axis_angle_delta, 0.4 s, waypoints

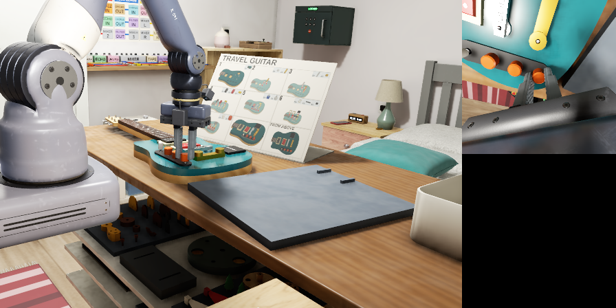R 408 68 65, 0 0 -100, 55 -83 0, 20. Base. Camera -177 -810 354, 62 74 -26, 78 -63 4

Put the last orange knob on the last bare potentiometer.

position: 0.0 0.0 -0.3; gripper: 3.6
